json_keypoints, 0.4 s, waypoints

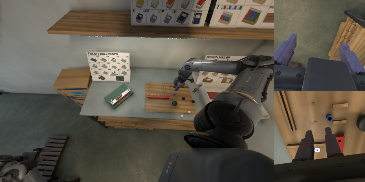R 175 -658 98, 0 1 -100, -61 79 0, 26. L 604 303 151, 0 0 -100, 58 -82 0, 94. Base. Camera 200 -57 812, 30 -44 -85, -82 -57 0
{"right": {"points": [174.9, -659.4, 217.7, 189.5, -676.8, 97.6, 161.2, -640.1, 97.8]}, "left": {"points": [603.6, 302.9, 271.5, 636.6, 256.5, 151.4, 571.0, 349.6, 151.5]}, "base": [0.0, 0.0, 0.000]}

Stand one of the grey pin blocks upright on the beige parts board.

{"right": {"points": [100.7, -723.3, 207.1, 112.3, -743.4, 87.2, 89.7, -703.0, 87.1]}, "left": {"points": [603.4, 302.6, 271.0, 636.3, 256.3, 150.9, 570.7, 349.5, 151.1]}, "base": [0.1, -0.1, 0.000]}
